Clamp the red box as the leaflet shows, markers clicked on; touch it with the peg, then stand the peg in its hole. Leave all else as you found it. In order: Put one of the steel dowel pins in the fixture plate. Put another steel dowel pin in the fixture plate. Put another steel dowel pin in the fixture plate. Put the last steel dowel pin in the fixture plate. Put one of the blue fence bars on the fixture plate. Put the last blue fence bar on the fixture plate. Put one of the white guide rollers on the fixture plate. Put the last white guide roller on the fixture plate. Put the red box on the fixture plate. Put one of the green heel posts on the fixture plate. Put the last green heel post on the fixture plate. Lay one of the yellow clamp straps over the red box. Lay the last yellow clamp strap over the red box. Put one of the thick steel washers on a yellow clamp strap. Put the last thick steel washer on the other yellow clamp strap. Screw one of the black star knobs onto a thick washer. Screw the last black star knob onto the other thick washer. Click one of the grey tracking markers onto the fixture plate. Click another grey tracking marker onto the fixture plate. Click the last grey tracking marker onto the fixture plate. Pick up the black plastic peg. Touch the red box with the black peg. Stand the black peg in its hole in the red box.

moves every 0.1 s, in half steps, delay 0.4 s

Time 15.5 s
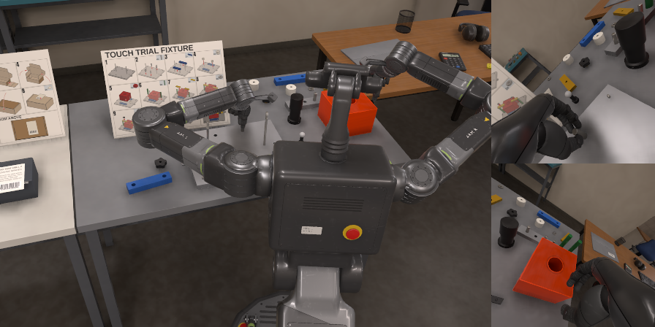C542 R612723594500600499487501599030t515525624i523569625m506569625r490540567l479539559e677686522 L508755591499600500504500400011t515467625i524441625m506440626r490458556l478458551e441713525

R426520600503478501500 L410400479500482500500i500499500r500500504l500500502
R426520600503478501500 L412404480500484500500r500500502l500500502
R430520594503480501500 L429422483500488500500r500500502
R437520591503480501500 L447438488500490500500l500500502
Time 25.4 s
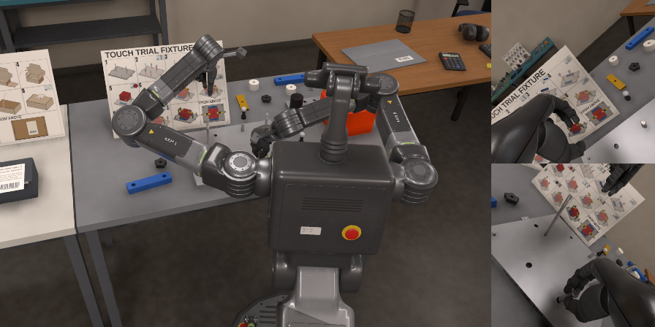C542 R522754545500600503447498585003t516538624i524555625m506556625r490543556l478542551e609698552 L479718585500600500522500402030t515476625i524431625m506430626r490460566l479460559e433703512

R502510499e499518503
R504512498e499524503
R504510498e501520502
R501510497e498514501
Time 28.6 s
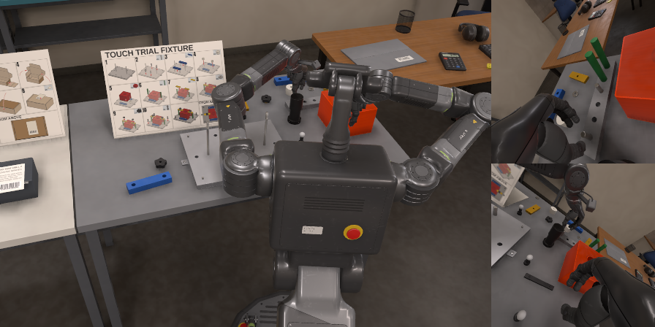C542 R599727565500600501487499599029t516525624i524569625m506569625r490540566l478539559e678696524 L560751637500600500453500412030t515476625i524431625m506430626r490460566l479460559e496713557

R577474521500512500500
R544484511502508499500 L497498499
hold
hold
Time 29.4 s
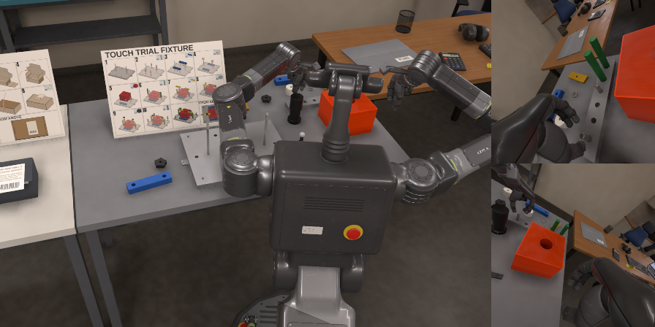C542 R629718572500600500503500600029t516525624i524569625m506569625r490540566l478539559e690699507 L560751637500600500453500412030t515476625i524431625m506430626r490460566l479460559e496713557

L495496498
hold
L497498497
hold
hold
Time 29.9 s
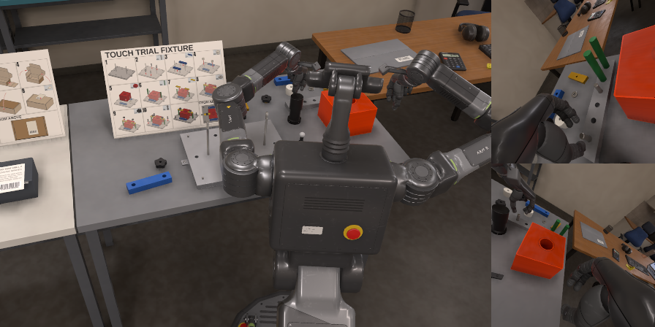C542 R628718572500600501503499600029t516525624i524569625m506569625r490540566l478539559e690699508 L560751637500600500453500412030t515476625i524431625m506430626r490460566l479460559e496713557

R497496497 L497510497t500495500i500504500m500505500
L497524497t500494500i500505500m500506500
L497534497499500503500t500494500i500505500m500506500
L499534498t500495500i500505500m500506500
L499526498t500495500i500505500m500506500e502508499
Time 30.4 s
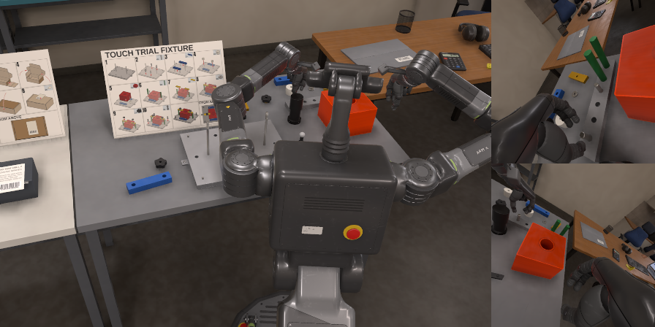C542 R628718572500600500503500600029t516525624i524569625m506569625r490540566l478539559e690699508 L559751637500600500453500412029t515475625i524432625m506431626r490460566l479460559e496713557

L498516496t499495500i500505500m500506500
L497506497t499495500i500505500m500506500
Lt500495500i500505500m500506500
Li500505500m500501500
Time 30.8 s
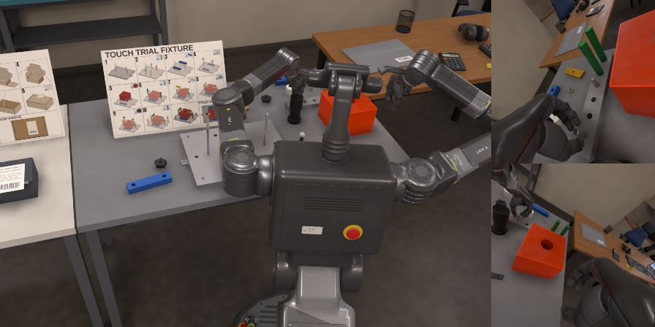C542 R628718572500600501503499600029t516525624i524569625m506569625r490540566l478539559e690699508 L559758637499600499453499412014t516468625i524438625m506440626r490460566l479460559e496716557

Lt500497499i500501500m500502499
Lt500493498i499502499m500504498r500500499l500500499
Lt501492497i499503498r500500497l500500497
hold
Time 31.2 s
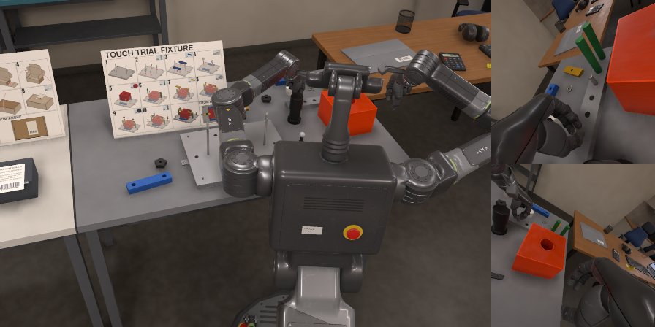C542 R628718572500600501503499600029t516525624i524569625m506569625r490540566l478539559e690699508 L559759636499600500453499412006t515464625i524443626m506445626r490460566l479460559e496717557

Lr500500497
Lr500500497l500499498
hold
Lt500494498r500500497l500499498
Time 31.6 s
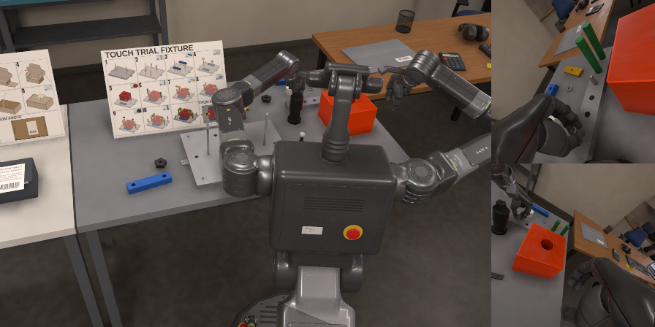C542 R628718572500600501503500600029t516525624i524569625m506569625r490540566l478539559e690699508 L559759636499600500453499412004t515463625i524443625m507445626r490460564l479460557e496717557

L497486499
L497464499
L496440495r500499499l501500499
L489428490502502499500
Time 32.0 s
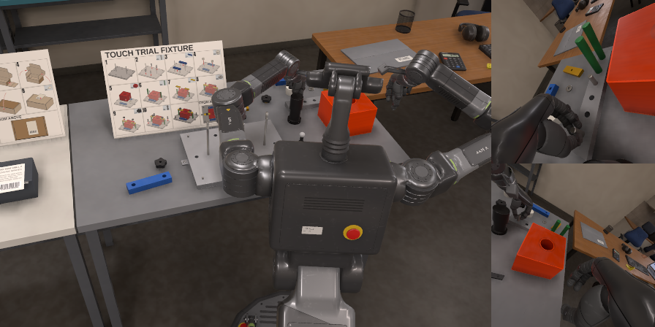C542 R628718572500600501503499600029t516525624i524569625m506569625r490540566l478539559e690699508 L559759636499600500453499412004t515463624i524443625m507445626r490460561l478459555e496717557

L461432482500508500500
L420446476500514500500
L386466478499518498500e407496478
L367484486499518498500t500492498i499504499m499504498r500499499e406504471
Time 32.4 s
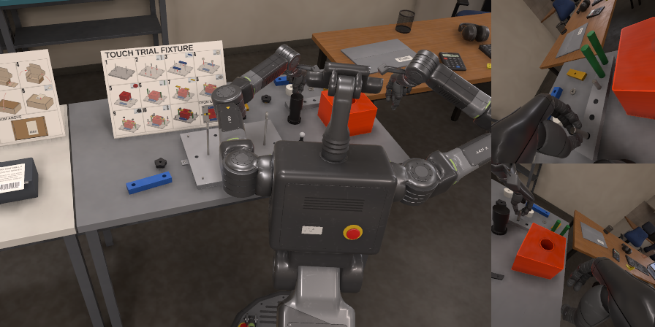C542 R628718572500600501503500600029t516525624i524569625m506569625r490540566l478539559e690699508 L559752636499600500453499412004t515463624i524443625m507445626r490459559l479459554e496714557

L365494481499520498500t500491498m499505498r500499498l500500499e408510464
L371500461500522500500t500491497i499505498l500499498e404516457
L384498435500522500500t500494498i499504498m500503498e400518446
L398498412498520501500t500494498m500503498e398516433
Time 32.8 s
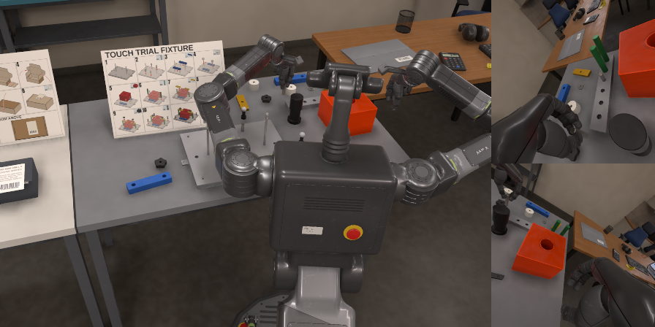C542 R628718572500600501503500600029t516525624i524569625m506569625r490540566l478539559e690699508 L539742633500600500443500418004t515463624i524443625m506445626r490459559l479459553e478711553

L411498397498520501500t500492498i499505499m500504498e401512424
R499498498 L419498389498520501500t500491497r499499499e406508415
L420500387497520499500
L420498389497520499500i499505498
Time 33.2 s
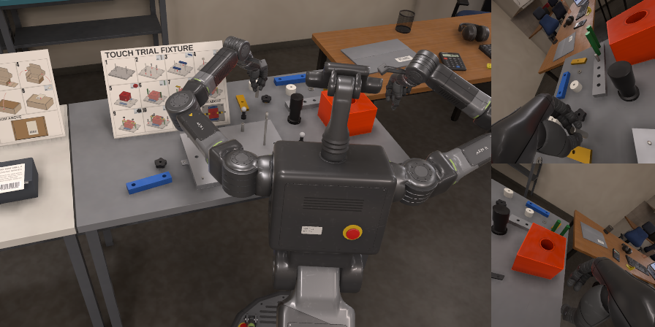C542 R628718572500600500503500600029t516525624i524569625m506569625r490540566l478539559e690699508 L515742622500600501432500427003t515463624i524443625m506446625r490458557l479458552e457714542

L420506393497520499500
L417522401497520499500
L428542420497518499500
L450554452498512501500
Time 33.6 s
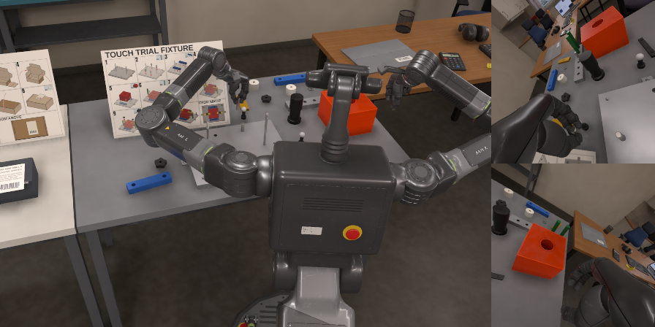C542 R628718572500600501503499600029t516525624i524569625m506569625r490540566l478539559e690699508 L499742600500600501423500437003t515462624i524443626m506446625r490457557l478458551e439716523

L475548478498506501500t499493498m500503498
L492526491t499495499i499504499m500503499
L498506496r500500501l500501501
Lt500494498
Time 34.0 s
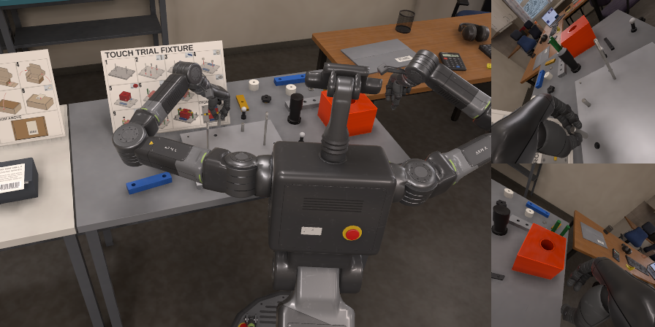C542 R628718572500600501503499600029t516525624i524569625m506569625r490540566l478539559e690699508 L486748585500600501416500445003t515462624i524443625m506446625r490457556l478458551e431717509

hold
hold
hold
L502498499
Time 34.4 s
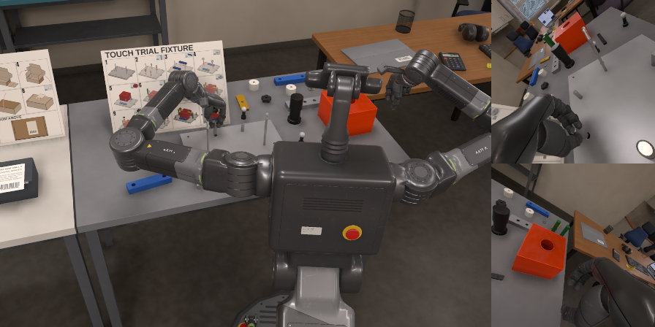C542 R628718572500600500503500600029t516525624i524569625m506569625r490540566l478539559e690699508 L484753583500600500415500447004t515463625i524443626m506446626r490457557l478459552e429718504

hold
L502498499
hold
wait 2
L501498497501500497500
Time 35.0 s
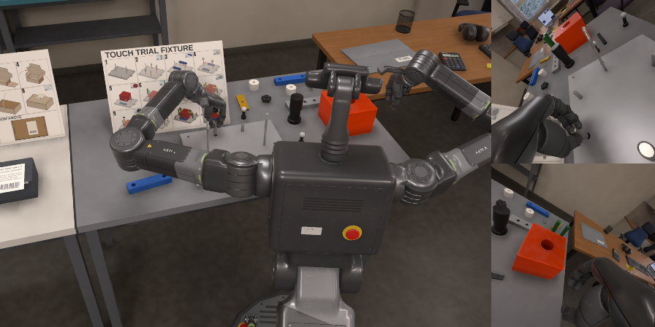C542 R628718572500600501503499600029t516525624i524569625m506569625r490540566l478539559e690699508 L484753584500600500415500447004t515463624i524443626m506446626r490457558l478459552e429718505

L501502497
L501506497
L501508497502500499500
L501510497
L499510498
L500510500
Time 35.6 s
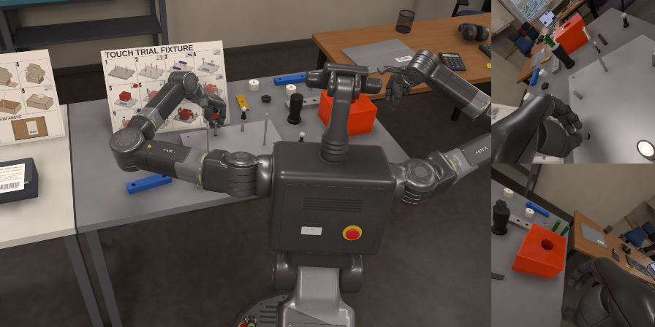C542 R628718572500600501503499600029t516525624i524569625m506569625r490540566l478539559e690699508 L484754584501600500415501447004t515463624i524443626m506446626r490457558l478459552e429718504

L500510500
L502510499
L501510497
L501506497
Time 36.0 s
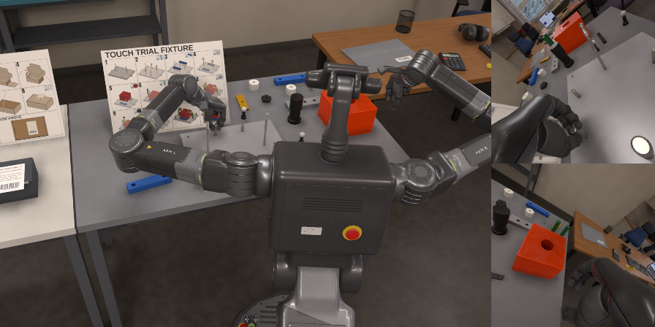C542 R628718572500600501503499600029t516525624i524569625m506569625r490540566l478539559e690699508 L484757584501600501415501447004t515463624i524443626m506446626r490457558l478459552e429718504

hold
hold
Lt500495499m500502499r500500501l501500501
Lt500498500i500501500m500501500r500500501l500500501
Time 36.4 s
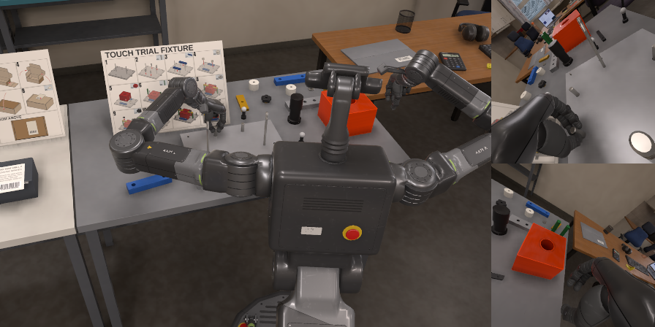C542 R628718572500600500503500600029t516525624i524569625m506569625r490540566l478539559e690699508 L484759584501600501415502447004t515463624i524443626m506446626r490457558l478459552e429719503

Lt500501500i500499500m500499500r500500499l500500499
L501492497r500500499l500500499
L501472497t500502500i500498500m500498500
L504444498500496500500t500502500i500497500m500497500
L515422494500480500500t500505500i500495500m500494500r500500501l500500501e498476501
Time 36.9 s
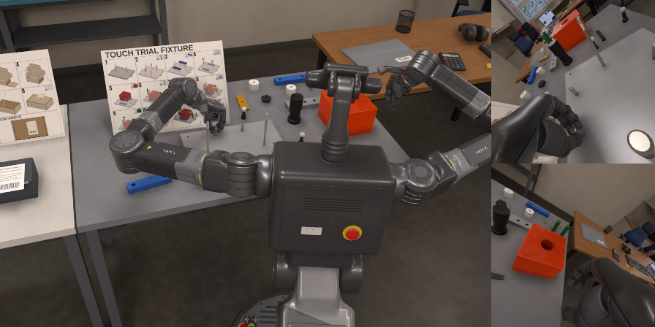C542 R628718572500600501503499600029t516525624i524569625m506569625r490540566l478539559e690699508 L484759584501600501415501447005t515464625i524443626m506445626r490458558l478459553e429719503

L527416488500462500500t500510500i500490500m500488500r500501504
L539418485500446500500t500514500i500487500m500485500l501503503
L543424483498440501500t500517500i500484500m500483500r500500504l501502505
L546428484498438501500t500513500i500487500m500487500r500499503
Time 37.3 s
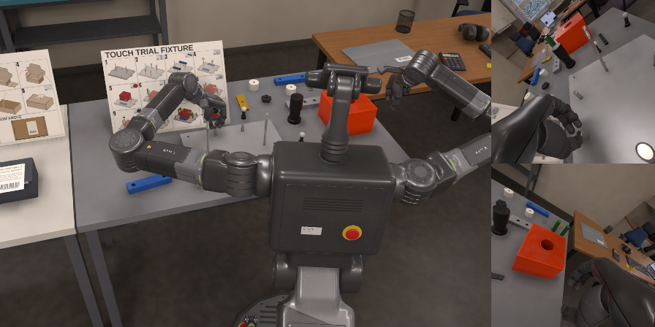C542 R628718572500600500503500600029t516525624i524569625m506569625r490540566l478539559e690699508 L485750583501600501418501443011t515467625i524439626m506442626r490458558l478459552e429717504

L544428485500438500500r500500502
L545430482500438500500m500497499r500500502l501500502
L545428482500438500500
L539436485500446500500r500501501
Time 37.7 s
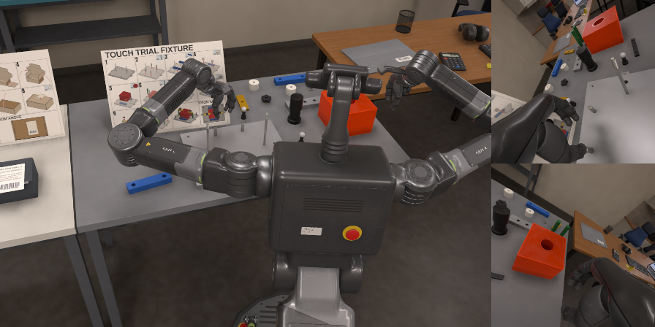C542 R628718572500600501503499600029t516525624i524569625m506569625r490540566l478539559e690699508 L493735580500600500446500416047t514484625i524422626m506422626r490458563l478461557e430712506

L532450488500456500500r500501501l500500501
L518470492498474501500
Lr500501501
hold
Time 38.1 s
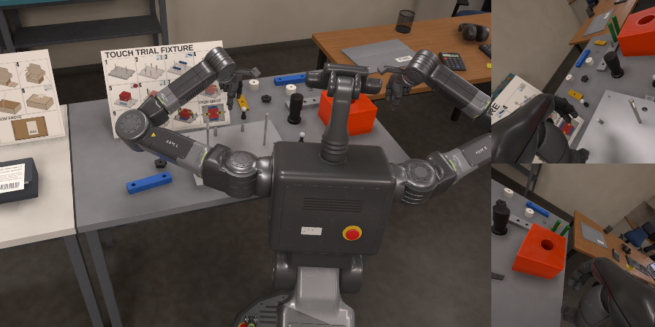C542 R628718572500600500503500600029t516525624i524569625m506569625r490540566l478539559e690699508 L501722578500600501484501401053t514487625i524419626m506420625r490458565l479461559e435707517

hold
hold
hold
L501500497
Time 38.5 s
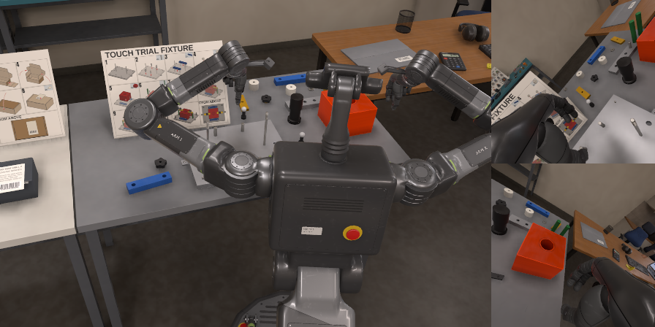C542 R628718572500600500503500600029t516525624i524569625m506569625r490540566l478539559e690699508 L503718577500600500496500400053t514487625i524419626m506420625r490460566l479461560e438704522

hold
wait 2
B500499503
B502496512
B504492526
